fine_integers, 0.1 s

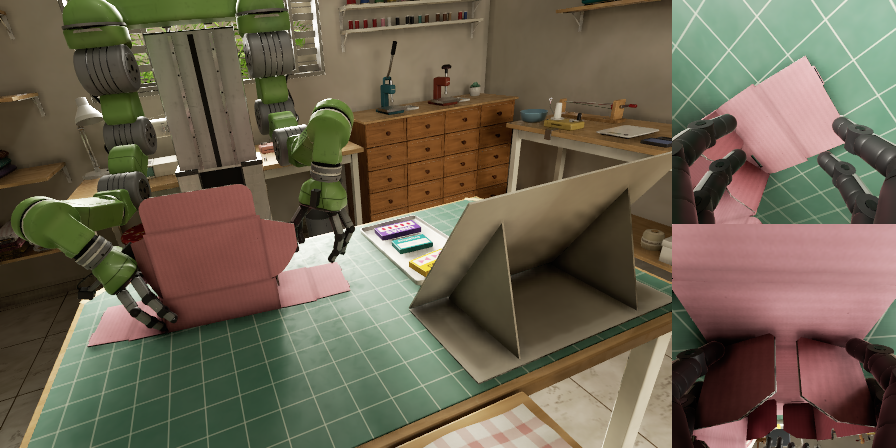R 501 -113 27, -1 57 -82, -100 -3 0, 100, tips 18 -57 146, 18 59 146, -18 76 143, -18 -75 143. L 497 199 79, 0 -21 -98, 59 79 -17, 79, tips 19 48 146, 18 -47 146, -18 -43 152, -18 40 151. Base. Camera 1206 88 453, -89 19 -41, 25 96 -9
50112,-11333,2719,-18995,18526,5982,10049,1842,-5701,14606,1842,5948,14627,-1842,7629,14269,-1842,-7538,14308,49689,19930,7900,9594,29091,-3094,7893,1858,4752,14610,1842,-4741,14640,-1842,-4267,15179,-1842,3961,15101,0,0,0

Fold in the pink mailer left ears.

49842,-11203,1680,-19040,18439,5947,10358,1846,-5735,14628,1842,6154,14660,-1842,8129,14069,-1842,-8138,14108,49782,19931,7933,9648,29070,-3103,7886,1858,4694,14610,1842,-4709,14670,-1842,-4302,15178,-1842,3902,15098,-1,1,0
